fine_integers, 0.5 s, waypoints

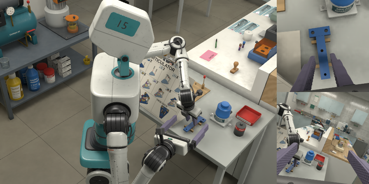R 340 -254 1247, 59 80 -7, 79 -56 23, 128. L 452 114 899, 28 28 -92, 71 -70 0, 38. Base. Camera 67 -1227 2218, 5 77 -64, 100 -2 5
34032,-25379,124701,-16739,-11056,-17538,12800,45206,11433,89866,-27078,-11280,-5666,3824,0,0,0

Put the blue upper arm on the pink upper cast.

34046,-25364,124677,-16739,-11056,-17538,12800,45225,11655,86903,-27073,-11273,-5657,3824,-30,1,-2
